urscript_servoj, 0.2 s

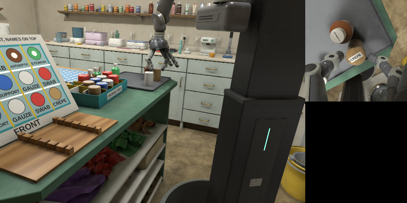R joints -23 53 2 102 -10 30 90, 548 226 886, 0 0 -100, 34 -94 0, 55, tips 0 -40 176, 30 122 160, 0 38 178, -30 124 157. Torso joints 911. Base. Camera -705 506 1109, 93 -19 -33, -19 -98 5
servoj([-0.4090, 0.9180, 0.0298, 1.7766, -0.1830, 0.5159, 1.5663])
rq_move(163)
set_thumb([0.000, -0.040, 0.176])
set_index([0.030, 0.122, 0.160])
set_middle([0.000, 0.038, 0.178])
set_ring([-0.030, 0.124, 0.157])
set_torso([0.911])
set_base([0.000, 0.000, 0.0000])

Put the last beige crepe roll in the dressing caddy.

rq_move(178)
set_thumb([0.000, -0.036, 0.176])
set_index([0.030, 0.125, 0.156])
set_middle([0.000, 0.033, 0.178])
set_ring([-0.030, 0.125, 0.158])
set_base([0.000, 0.000, 0.0002])
